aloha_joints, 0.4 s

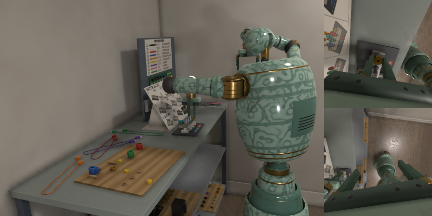R joints 139 50 -95 107 -108 135 -135, 408 -237 332, 0 0 -100, -57 -82 0, 110. L joints 102 34 -99 98 121 -98 40, 509 147 66, 1 -1 -100, -81 -59 0, 25. Torso joints 286. Base. Camera -853 1180 537, 83 -50 -23, -53 -85 -6
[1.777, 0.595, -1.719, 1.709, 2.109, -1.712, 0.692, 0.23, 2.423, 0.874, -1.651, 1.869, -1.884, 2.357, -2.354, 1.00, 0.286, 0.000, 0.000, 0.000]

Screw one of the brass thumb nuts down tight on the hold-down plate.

[1.677, 0.607, -1.584, 1.714, 2.091, -1.832, -0.107, 0.00, 2.423, 0.872, -1.651, 1.870, -1.884, 2.357, -2.352, 1.00, 0.286, 0.000, 0.000, 0.000]
